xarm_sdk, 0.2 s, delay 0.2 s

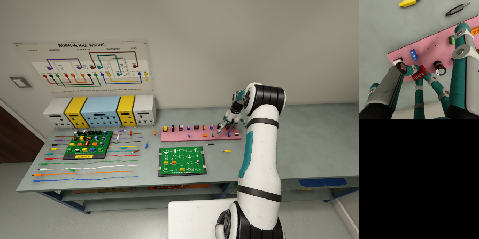R 680 -186 87, 1 0 -100, 97 24 1, 12, tips 0 -13 146, 103 -33 137, 8 12 146, -8 12 146, -103 -34 137. Base. Camera 22 182 922, 66 -3 -75, -4 -100 0
arm.set_servo_cartesian([679.8, -185.8, 86.8, 179.6, 0.2, 104.0])
arm.set_gripper_position(63)
arm.move_thumb(0.0, -13.2, 146.1)
arm.move_index(103.1, -33.4, 137.3)
arm.move_middle(7.6, 11.8, 146.1)
arm.move_ring(-7.8, 12.0, 146.0)
arm.move_little(-103.0, -33.8, 137.3)
base.move(0.0, 0.0, 0.0)

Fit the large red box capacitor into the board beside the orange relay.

arm.set_servo_cartesian([612.3, -84.5, 87.1, 179.7, -0.1, 127.0])
arm.set_gripper_position(0)
arm.move_thumb(0.0, -2.0, 139.6)
arm.move_index(93.3, -30.2, 143.9)
arm.move_middle(2.9, 3.7, 141.1)
arm.move_ring(-3.7, 3.0, 141.0)
arm.move_little(-93.2, -30.6, 143.8)
base.move(-0.1, 0.1, 0.0)
